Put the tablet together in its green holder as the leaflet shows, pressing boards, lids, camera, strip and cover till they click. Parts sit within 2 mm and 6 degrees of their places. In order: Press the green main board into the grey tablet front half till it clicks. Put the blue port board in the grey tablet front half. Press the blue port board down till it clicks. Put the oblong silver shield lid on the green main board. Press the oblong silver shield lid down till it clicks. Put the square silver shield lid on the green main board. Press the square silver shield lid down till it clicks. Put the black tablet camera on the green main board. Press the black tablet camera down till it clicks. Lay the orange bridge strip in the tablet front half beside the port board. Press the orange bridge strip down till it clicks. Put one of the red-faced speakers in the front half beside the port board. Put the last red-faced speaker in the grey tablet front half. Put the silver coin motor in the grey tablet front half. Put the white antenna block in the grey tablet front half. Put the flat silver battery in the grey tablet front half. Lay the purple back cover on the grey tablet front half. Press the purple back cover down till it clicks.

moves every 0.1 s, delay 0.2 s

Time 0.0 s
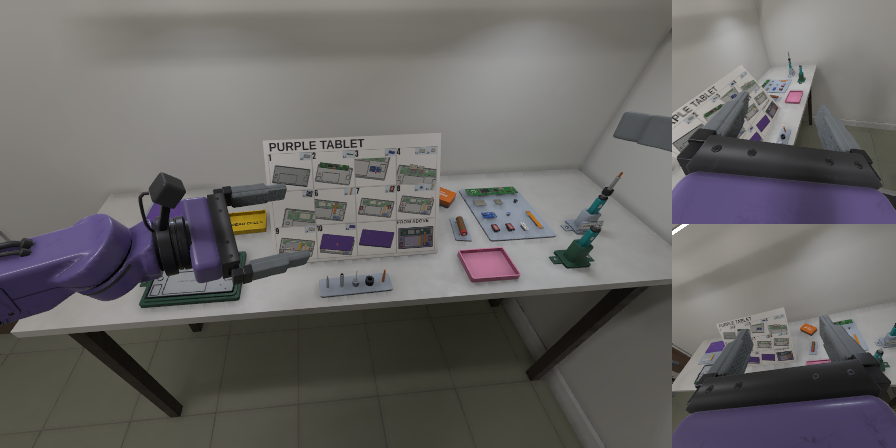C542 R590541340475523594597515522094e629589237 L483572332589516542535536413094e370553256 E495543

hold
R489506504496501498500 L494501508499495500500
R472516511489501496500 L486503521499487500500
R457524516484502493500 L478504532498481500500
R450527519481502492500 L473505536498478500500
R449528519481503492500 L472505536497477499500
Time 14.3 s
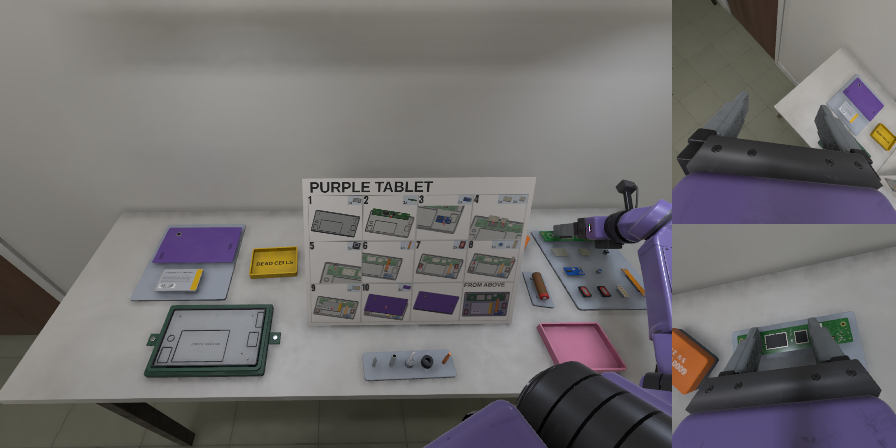C545 R648645390499576565600500501065e611613279 L359565285459577549577500564094e371569188 E474546

R500503500
R501503500499500500500
R501503500499500500492
hold
R500499500
R499481500
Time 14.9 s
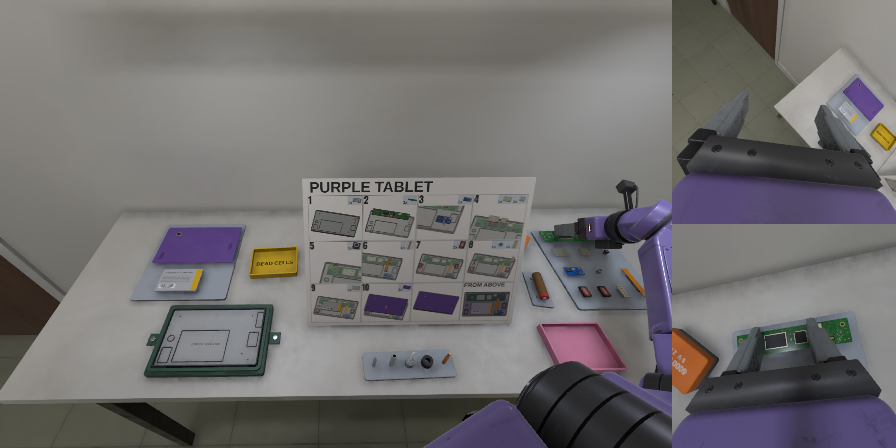C545 R648645390499576565600500501061e612613279 L359565285459577549577500564094e371569188 E474546

R498460500
R495440500
R493434498
R491431498
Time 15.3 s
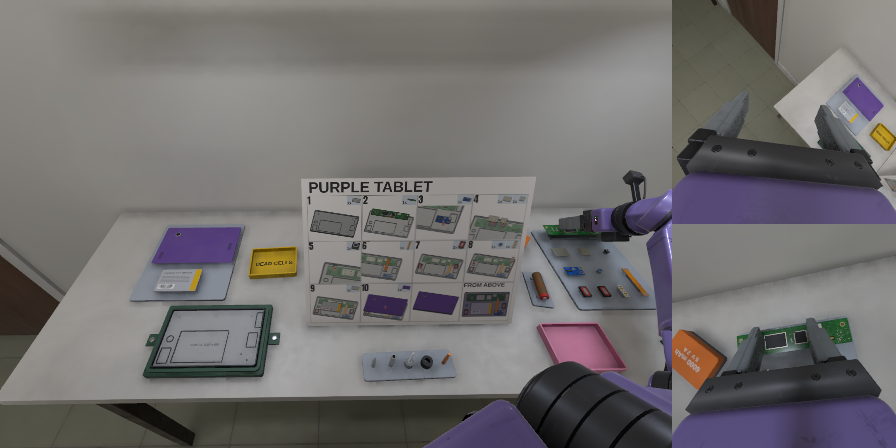C545 R647634389500577564600500501061e613609279 L358565284459577549577500564094e371569188 E474546

R492432499
R492433499
R492433499
R491433498
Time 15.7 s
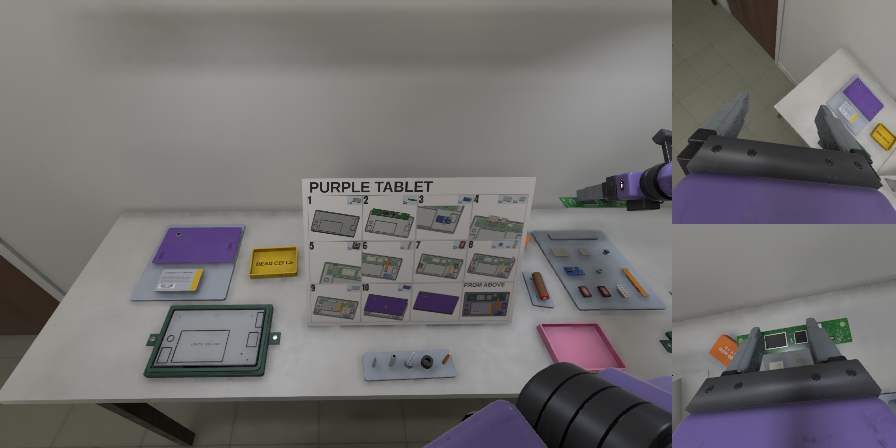C545 R644609389500577564600500501061e617600281 L359565284459577549577500564094e371569188 E474546

R489433498
R481438496
R470444494
R456456491
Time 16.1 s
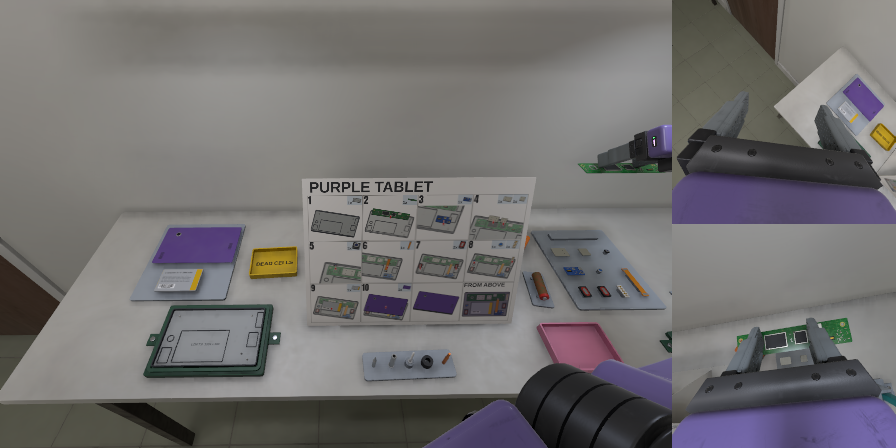C545 R640586388499577564600500501061e618590286 L359565284459577549577500564094e371569188 E474546

R445467489
R439476488
R436480487
R436482487
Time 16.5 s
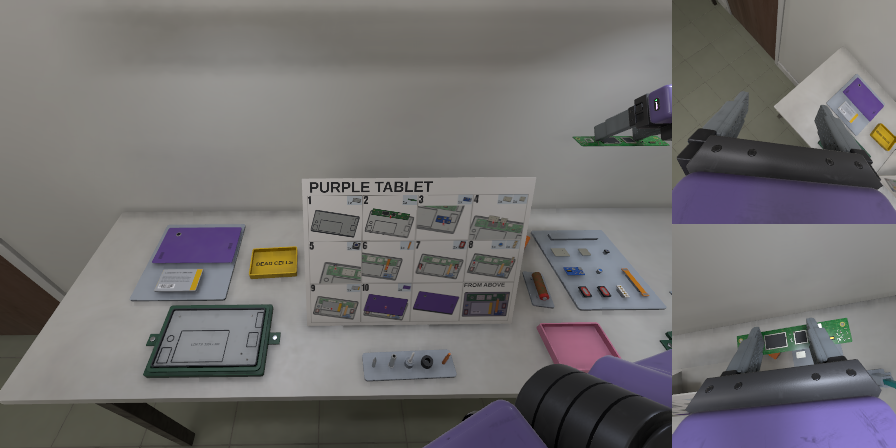C545 R622572384500576564600500500061e619587288 L359565284459577549577500564094e371569188 E474546

R435483486
R435485486
R434486486
R434490487
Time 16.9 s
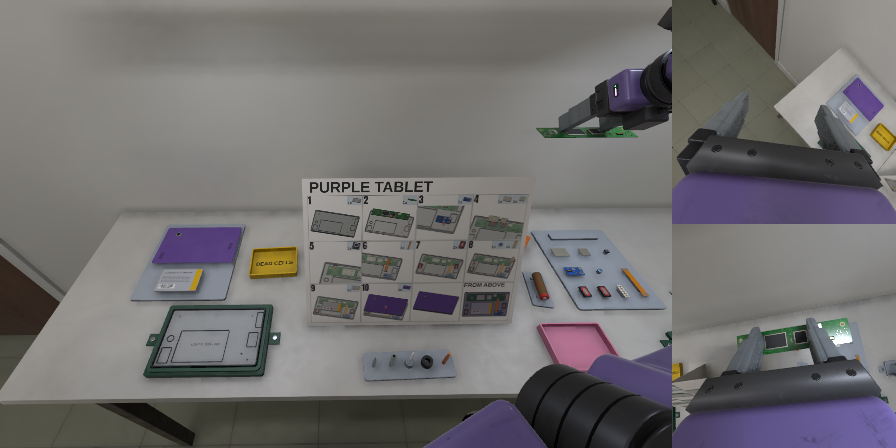C545 R599566379500576564600499500061e618585290 L359565284459577549577500564094e371569188 E474546

R433493487
R433497486
R433499486
R433500486
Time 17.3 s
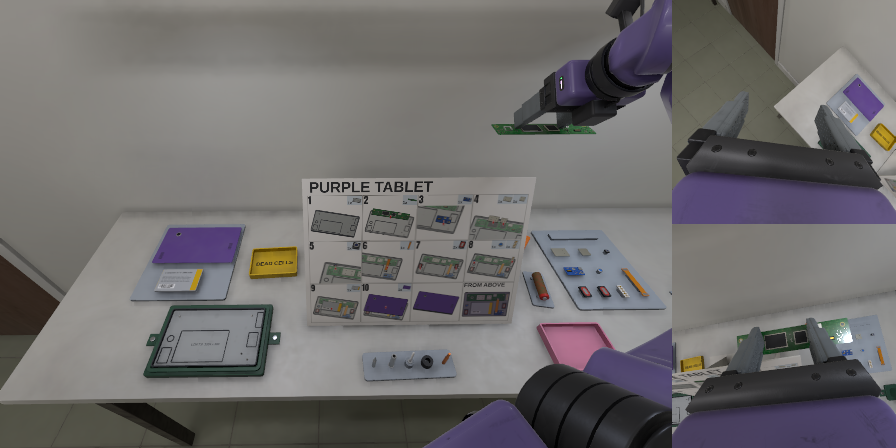C545 R576562375500577564600500500061e616579295 L359565284459577549577500564094e371569188 E474546

R433501486
R433501486
R434500486
R433500486
